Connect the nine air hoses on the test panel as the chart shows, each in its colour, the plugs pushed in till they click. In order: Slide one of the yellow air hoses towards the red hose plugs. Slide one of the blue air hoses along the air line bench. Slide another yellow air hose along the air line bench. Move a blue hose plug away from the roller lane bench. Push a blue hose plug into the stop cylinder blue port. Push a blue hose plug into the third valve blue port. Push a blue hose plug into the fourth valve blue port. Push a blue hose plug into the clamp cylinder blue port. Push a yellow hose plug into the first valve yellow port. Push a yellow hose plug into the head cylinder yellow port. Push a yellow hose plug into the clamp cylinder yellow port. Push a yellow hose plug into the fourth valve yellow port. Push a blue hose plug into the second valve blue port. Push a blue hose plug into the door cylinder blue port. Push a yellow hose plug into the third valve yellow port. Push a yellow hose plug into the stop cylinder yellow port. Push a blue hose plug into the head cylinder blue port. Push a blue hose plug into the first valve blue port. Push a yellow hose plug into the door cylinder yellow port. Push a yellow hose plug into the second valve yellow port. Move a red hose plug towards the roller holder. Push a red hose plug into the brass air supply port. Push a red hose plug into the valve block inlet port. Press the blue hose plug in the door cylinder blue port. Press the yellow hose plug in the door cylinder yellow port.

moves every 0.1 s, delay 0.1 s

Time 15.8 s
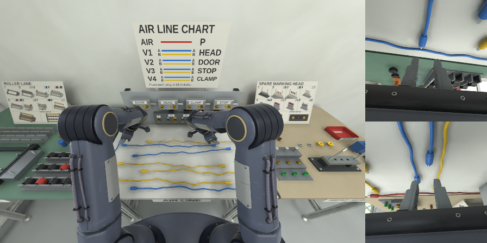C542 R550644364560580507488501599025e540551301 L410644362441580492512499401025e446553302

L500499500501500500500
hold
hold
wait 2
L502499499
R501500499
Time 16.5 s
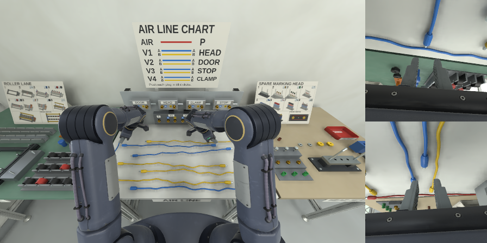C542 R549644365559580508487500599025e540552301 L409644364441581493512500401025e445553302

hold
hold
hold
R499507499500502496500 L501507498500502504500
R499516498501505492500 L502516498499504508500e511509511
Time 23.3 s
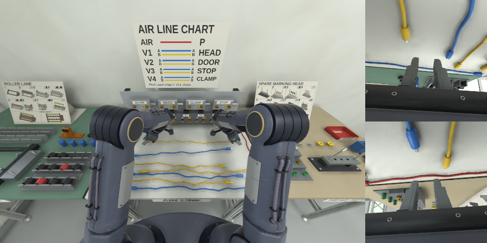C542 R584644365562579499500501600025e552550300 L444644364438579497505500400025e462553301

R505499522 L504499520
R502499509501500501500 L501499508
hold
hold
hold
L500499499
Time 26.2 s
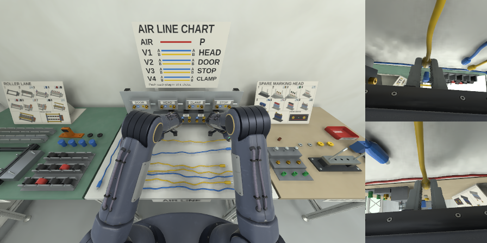C542 R585648371574567501499500600014e544560311 L446648370426567499501500400014e472564310

R498485460 L498485460
R496495451 L498494451
R496499449 L498499448
R497505453 L498505452499500500500
R498511460 L498512460e496491487
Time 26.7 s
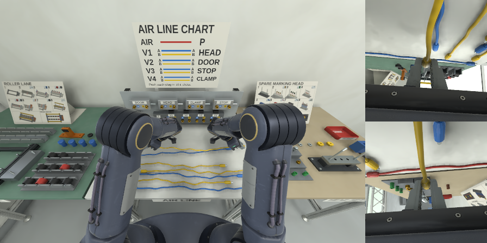C542 R584642350574567501499500600014e546548297 L445642349425567500501501400014e470551296

R499523475 L499523476e502502502
R499531489 L500532490
R499529497 L500529498
R499518499 L500518499
R499508499 L500508498
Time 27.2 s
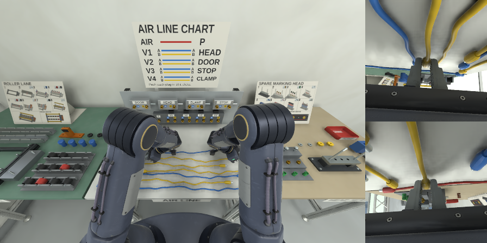C542 R583655341575567500499501600014e543549298 L445655341425566499501500400014e472552297

hold
hold
R500499499
R500499499500500500511 L500499499501500500511
hold
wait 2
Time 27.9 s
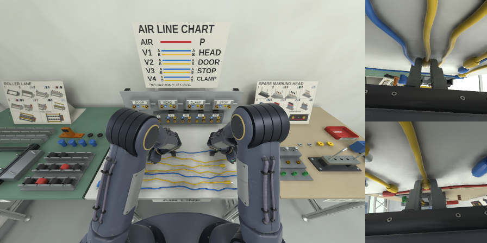C542 R583656342574567500499500600014e542550300 L445656340425567500501500400014e473553298

hold
hold
R500497499 L499498500
R500488499 L499488500
R501476499 L499477499499501500500
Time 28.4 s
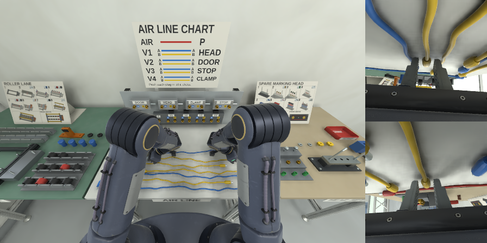C542 R583655342574567500499500600025e542550300 L445655341425567499501500400025e473553297

R506465500501496500500 L497469496498503498500
R513459501501492500500e527481467 L492468494497506497503
R522460503500487500500e535482462 L486475491496511495500
R531465505500482500500e538485460 L482486488494515493500
R534469505500480499500 L480492487492517492500
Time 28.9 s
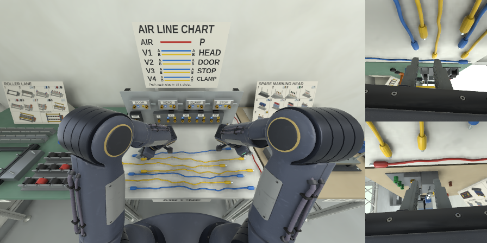C542 R590637343573567511486500599025e554542285 L441642338430571505489496401025e462544288

R535468505500479499500 L480492486492517492500
R533469505500480500500 L481492486493517492500
R533468505500480500500 L481492486493517491500
R532469504500480500500 L481493486492517492500
R533468505501479499500 L480493486492517492500
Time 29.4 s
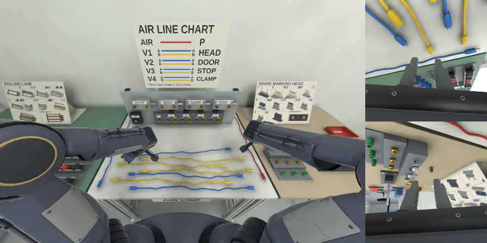C542 R608622346564567536451500587025e573538262 L431638332444582514458487410028e441538272

R533469505501479499500 L481492486492517492500
R533468504500479500500 L480492485492517491500
R532468504500480500500 L481492485493517492500
R532468504500479500500 L481492485493517492500
R532468504500479499500e517511482 L481492485492517492500
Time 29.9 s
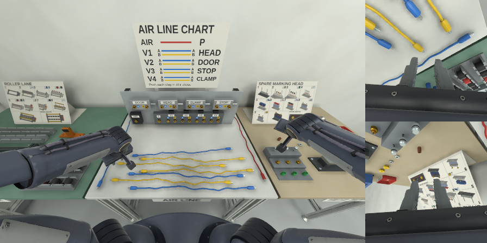C542 R625606349547567557423500564025e584542243 L421635325462591517431484430028e424539254

R530469504500480499500e524515486 L481492485492517492500
R525475503500483499500e525516490 L481491485492517492500
R518482502500487500500e521514494 L481491484492517492500
R509490501500493500500 L481492485492518492500
L481492484492518492500
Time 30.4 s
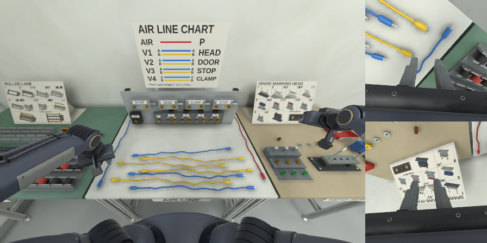C542 R637593351529567568408500539025e595549237 L412630317481597512411488456028e415543239

L480492484492517492500
L481493484493516492500
L483499486493515493500
L486508488494513494500
L490525492496509496500
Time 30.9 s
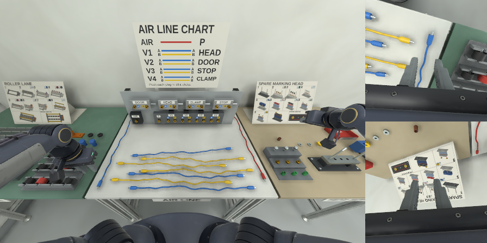C542 R638593351528567568408500538025e596550237 L402628310497600503401498484028e413545234

L495539495498505498500
L498540498
L499531499
L499518499
hold
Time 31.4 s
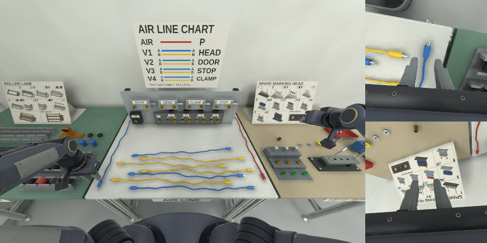C542 R638593351528567568408500539025e596550237 L400645308500600500400500491028e419541246

hold
hold
R500499499
hold
R500499498
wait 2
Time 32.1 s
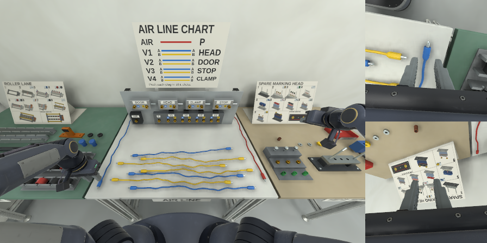C542 R638593351528567568408500539025e596550237 L400645308500600500400500491028e420540248

hold
L500509499500501500500
L500518498500503500500
L500525498500503500500
L499526498500502500500
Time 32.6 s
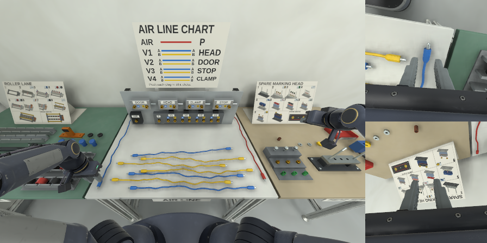C542 R638593351528567568408500539025e596550237 L401649308500600500400500493028e422540252

L499521498e513499532
L499513499
L500507499
hold
hold
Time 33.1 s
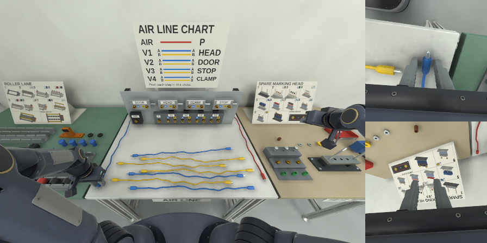C542 R638593351528567568408500539025e596550236 L400658307500600500400500494028e427539265

L500499499500500500472
hold
hold
hold
hold
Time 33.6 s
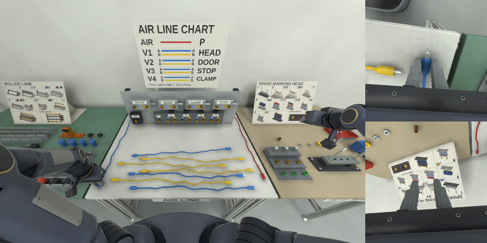C542 R638593351528567568408500539025e596550237 L400658307500600500400500495015e427539265

hold
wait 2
L499492500
L500482500
L501467500
L501457499
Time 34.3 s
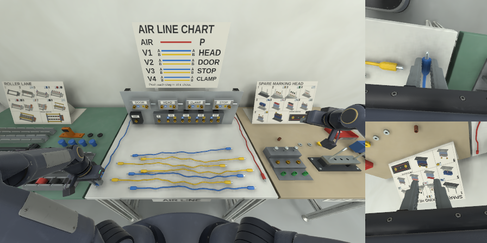C542 R638593351528567568408500539025e596550236 L401653307500600500400500495014e426539260

L501448498500498500500
L501445496500496500500
L502442495500495500500
L504441495499495500500
L505442495499495500500
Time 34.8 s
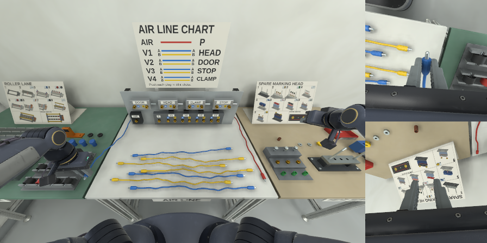C542 R638593351528567568408500539025e596550237 L401626306500600501401500489014e411547232

L505440495499495500500
L506442495500495499500
L508442496500495499500
L511442496499494500500
L515442497499494500500e502496510
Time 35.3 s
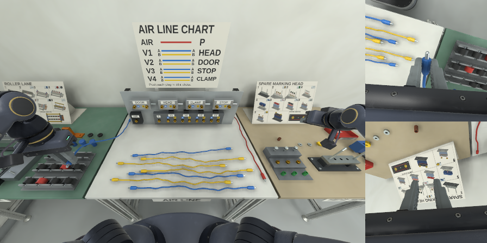C542 R638593351528567568408500539025e596550237 L404596304500600501402500480014e409550226

L518443497500494500500e502495513
L519447497500494499500
L515463498499495499500
L511480500499497500500e512492507
L507490500500498500500e515491502
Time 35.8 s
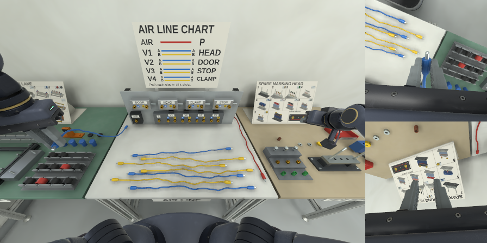C542 R638593351528567568408500539025e596550237 L412572303500600500405500470014e410547231

L507491499500498500500e518491500
L506491499e519491500
L506491499500499500500e521491501
L506491500500498500500e522491501
L506491499e523492501
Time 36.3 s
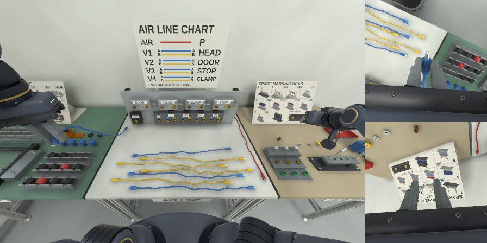C542 R638593351528567568408500539025e596550237 L415568302500600500406500467014e420543232

L505491499500498499500e526492502
L507492499500498499500e527492502
L511493500500497500500e527493502
L513493500501496500500e529493502
L513493499501496500500e534494503
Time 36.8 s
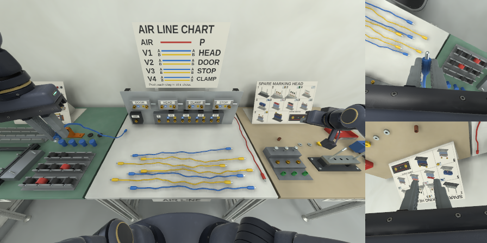C542 R638593351528567568408500539025e596550237 L420564303500600500407500463014e432538233

L513493498500496500500e545494507
L520497500500495500500e549496509
L533503502500493500500e542499503
L544510502500491500500e536502496
L549517501500489500500
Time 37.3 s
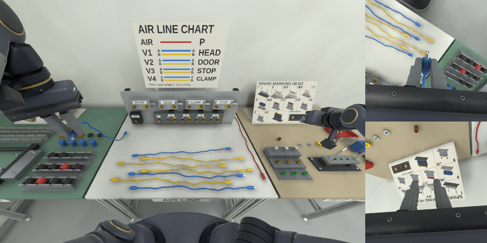C542 R638593351528567568408500539025e596550237 L432563303500600500411500455014e453536236

L551522501501488499500
L552524501501489499500
L552524502500489499500e537510494
L551524504500489499500e537511497
L550525506500489499500e522508497
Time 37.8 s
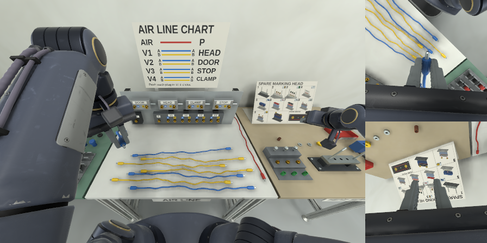C542 R638593351528567568408500539025e596550237 L459575305500600500422499438014e472540232

L549527508501489500500e505503497
L547528511501489500500e495498501
L545529513501490499500e499498507
L546530515501490499500e504498513
L545531518501490499500e505498519
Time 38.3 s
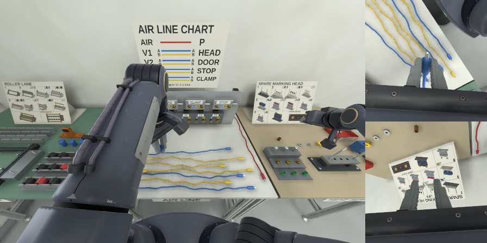C542 R638593351528567568408500539025e596550237 L485590310499600499435499424014e477541233

L543531519501490499500e505498523
L543532520501489499500e507499527
L543531519501490499500e514503527
L544532520501490499500e522508527
L542532521501490499500e527512526
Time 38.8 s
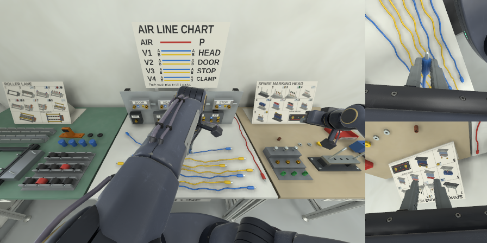C542 R638593351528567568408500539025e596550237 L508607320499600499450499413014e483542245

L541532522501491499500e532517525
L540533523501491499500e535522525
L538534524501492499500
L536535525501492499500
L535535526501493499500
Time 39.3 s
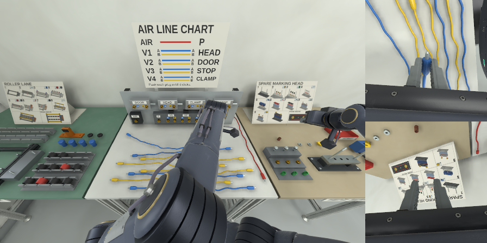C542 R637593351528567568408500539025e595550236 L528625332499600499465499406014e499552259

L535536528501493499500
R499499499 L534537529502493499500
L531536527502493499500
L527533523501494499500
L520530517501496499500
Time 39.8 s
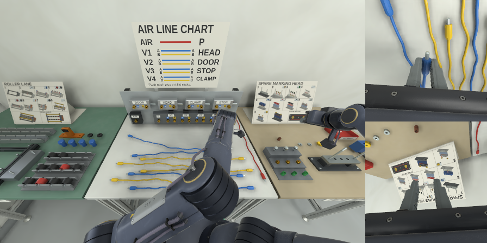C542 R637593351528567568408500539025e595550236 L545645346500600499478499403014e513569274

L512527510501498499500
L505521505e504512508
L501516502501500500500e502507505
L500509500
hold
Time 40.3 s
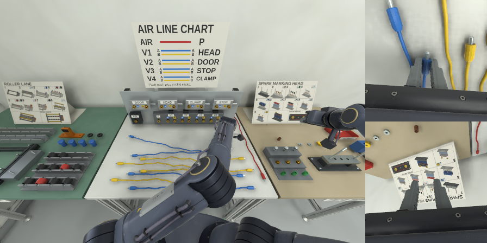C542 R637593351528567568408500539025e595550236 L550657350500600500481500402014e517579281

L499500499
hold
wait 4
L498499499
hold
hold
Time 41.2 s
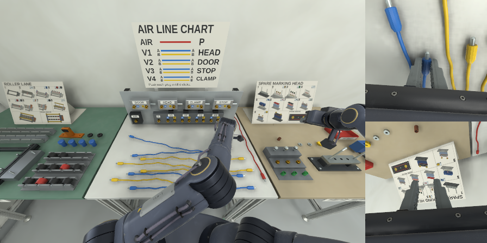C542 R637593351528567568408500539025e595550236 L550658350500600500480500402014e517579281

hold
L499499499500500500511
hold
hold
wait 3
L499496499
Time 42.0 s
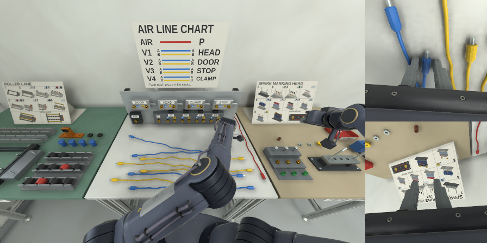C542 R637593351528567568408500539025e595550236 L550658350500600500480500402025e517579281

L499489499
L499479499
L500467499
L500459499
L499456499
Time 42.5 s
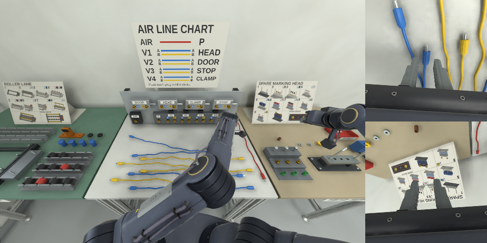C542 R637593351528567568408500539025e595550236 L550648350500600500480500402025e516576280

L499459499
L499470499
L499482499
hold
hold
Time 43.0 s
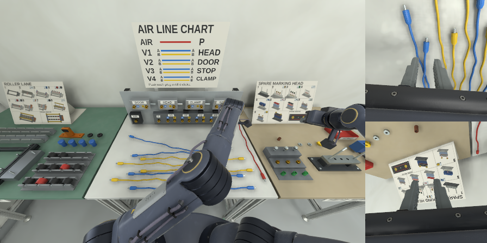C542 R637593351528567568408500539025e595550236 L550632350500600500480500402025e512572281

hold
L499499499
hold
L498498499
L496495500501500500500
L492490502503499500500
L488485504504499499500
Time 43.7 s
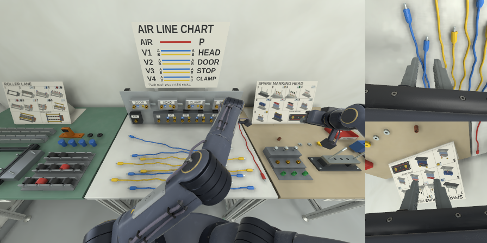C542 R637593351528567568408500539025e595550236 L549631350500600501481501402025e512571280

L483480504505498499500
L478474505506498500500
L473468506508497499500e494485483
L468463506509497499500e493483480
L463460504509496498500e490481478
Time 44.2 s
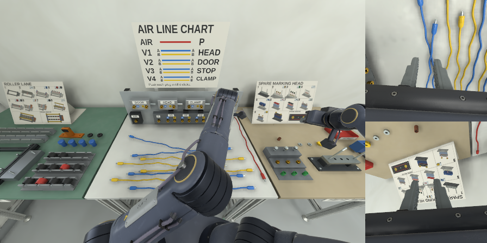C542 R637593351528567568408500539025e595550236 L538618353501599512485512402025e509564275

L457457503510495497500e486479476
L449455501510494496500e482478473
L442454497510493494500e479477472
L437458493509493493500e477478472
L431462490508492492500e473478471
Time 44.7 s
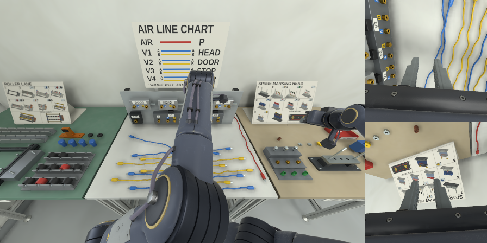C542 R637593351528567568408500538025e596550236 L514596354507595529496530405025e501553261

L426468485507492490500e468478472
L423477481507495490500e463479470
L437488480508508496500
L463497485510523507500
L483500490513534515500
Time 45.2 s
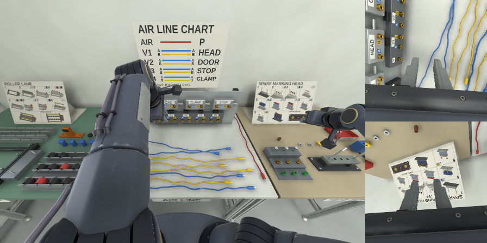C542 R638593351528567568408500538025e596550237 L480584346519589542500543410025e484542246

L489497491514539521500e462491477
L483491489515540523500e451491477
L478488491514536522500e444492481
L478491495512534521500e442495489
L477495501510529519500e441498498
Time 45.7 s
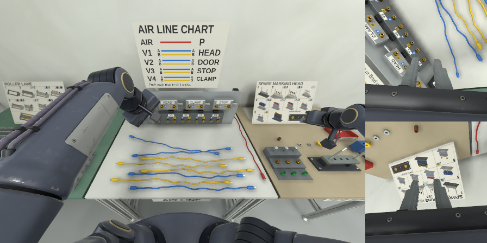C542 R638593351528567568408500538025e596550237 L472581342518584551432548445025e460537234

L465499506504513511500e442501507
L449505510496494502500e443503517
L440515513490481497500e447505526
L441526516488476497500e454507533
L446534518487475500500
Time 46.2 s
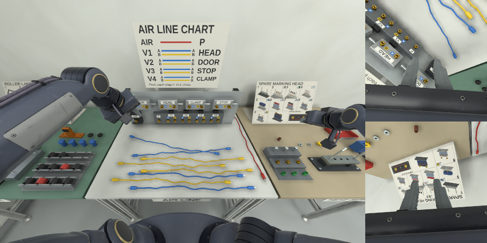C542 R638593351528567568408500538025e596550237 L449585346511587548425539446025e431538240

L453538518487476503500
L457540518488476506500e478510544
L463540518489478509500e488509545
L470537517491480511500e496509545
L473534516493482513500e499509542
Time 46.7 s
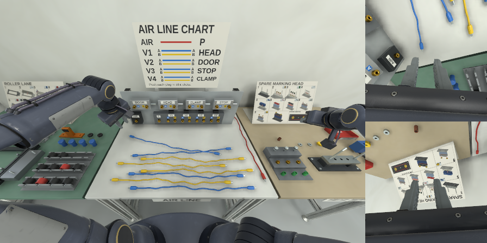C542 R638593351528567568408500539025e596550237 L428605356488595528451518415025e417542261

L477529514495484515500e504509539
L482524514497486515500e508508536
L485519512499488515500e510508532
L488514511500490514500e512507527
L490511510501492513500e512506524
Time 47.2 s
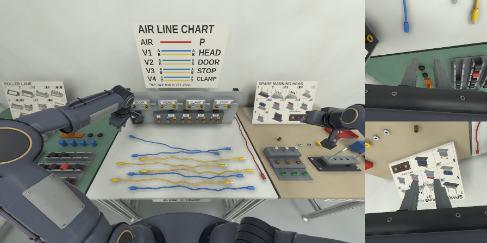C542 R638593351528567568408500539025e596550236 L418618363459590514471502404025e419547281

L493507509501494512500e512505520
L495505507502496510500
L497503505502497507500
L497501502501498504500
L498500501500499502500
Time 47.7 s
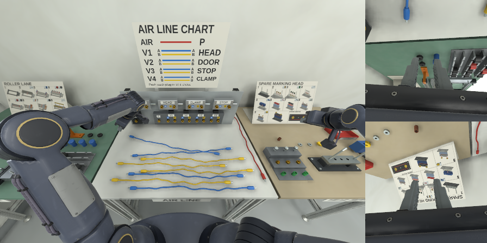C542 R638593351528567568408500539025e596550236 L415622368443581512480500402025e424549290

L499500499
hold
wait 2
R499499499
R496497500
R491495501500502501500
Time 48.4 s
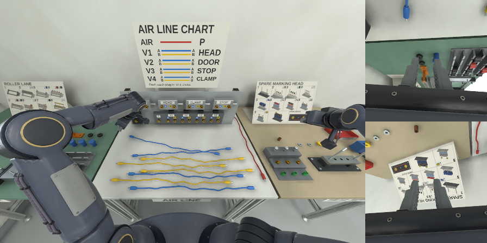C542 R638593351528567568408500539025e596550236 L415622368442580511481500402025e424550291

R486493502499504503500
R480491504498505504500e491493508
R474490506497507505500e489492510
R468491507497509506500
R463493507496511506500
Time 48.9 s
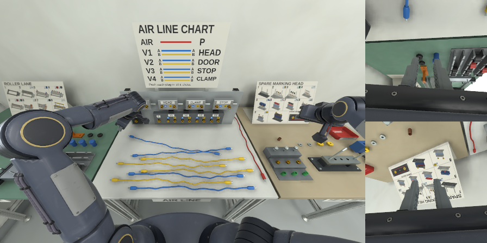C542 R630590353529570565411496545025e592547239 L415622368442580511480500402025e424550291

R458495508495512506500
R455499508495514506500
R451503508494516507500
R449509507494518506500
R448513506494520505500e476492533
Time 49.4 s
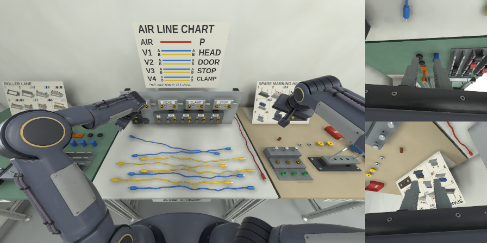C542 R608589357535579551425491565025e582541249 L415622368442580511480500402025e424550291

R448518504494521504500e479495535
R450524501494523503500e481498538
R451526499495522502500e483501538
R453528496495523501500e484504540
R457528494496523499500e487506539
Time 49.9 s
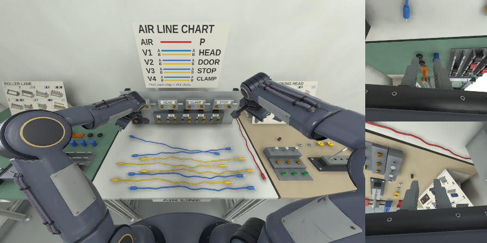C542 R582599359545585527455496589025e572539267 L415622368442581511480500402025e424550291

R462527492497522498500e490509538
R465526490498521497500e492511537
R469523489499519497500e494512533
R472522488500518497500e496513532
R477519488500516497500e497514528
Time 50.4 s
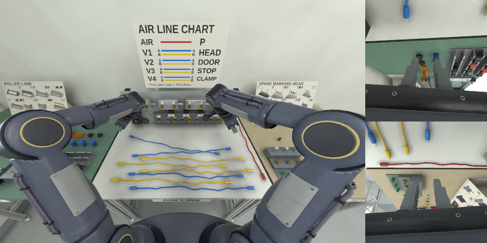C542 R563613355554584504491501600025e567543286 L415622368442581511480500402025e424550291

R482515490500514497500e498514524
R484512491500512497500e499513522
R488509492501509497500e500511518
R491507493501507498500e500508513
R495504495500505499500e500506509
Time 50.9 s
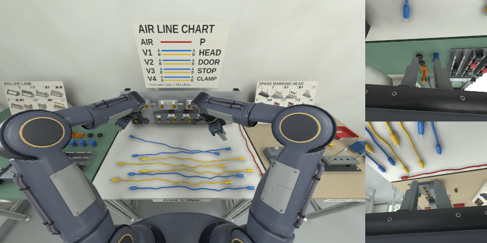C542 R553621350558581491515501599025e566550297 L415622368442581511480500402025e424550290

R497502497e500504506
hold
hold
hold
R500508499 L500503506
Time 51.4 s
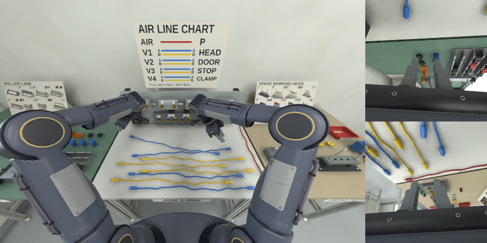C542 R551622349558580488519500598025e566551300 L415622368442581511480500402025e424550291

R500519499 L501508515
R501536500501500499500 L501516526
R501546500 L501523533501500501500
R501544499 L500533527
R500532499 L501540516
